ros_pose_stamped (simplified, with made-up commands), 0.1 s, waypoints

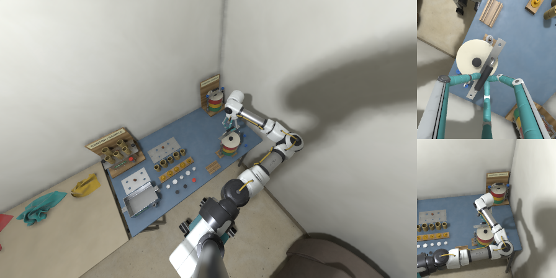R 337 -602 254, 0 -1 -100, 98 -18 1, 9, tips 0 -22 199, 5 4 199, -3 4 200. Base. Head -46 59. Camera 34 -62 1106, 36 -37 -86, -72 -69 0
pose: {position: {x: 0.3370, y: -0.6019, z: 0.2540}, orientation: {x: 0.767, y: 0.642, z: -0.001, w: 0.005}}
gripper: {position: 0.0087}
thumb: {thumb_x: 0.0000, thumb_y: -0.0215, thumb_z: 0.1987}
index: {index_x: 0.0048, index_y: 0.0037, index_z: 0.1993}
middle: {middle_x: -0.0031, middle_y: 0.0036, middle_z: 0.1996}
base: {forward: 0.0000, left: 0.0000, turn_left: 0.000}
head: {pan: -0.809, tilt: 1.029}

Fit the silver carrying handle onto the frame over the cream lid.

pose: {position: {x: 0.3249, y: -0.5918, z: 0.2537}, orientation: {x: 0.764, y: 0.645, z: -0.001, w: 0.000}}
gripper: {position: 0.0156}
thumb: {thumb_x: 0.0000, thumb_y: -0.0046, thumb_z: 0.1930}
index: {index_x: -0.0152, index_y: -0.0083, index_z: 0.1889}
middle: {middle_x: 0.0178, middle_y: -0.0105, middle_z: 0.1881}
base: {forward: 0.0000, left: -0.0002, turn_left: 0.000}
head: {pan: -0.800, tilt: 1.029}
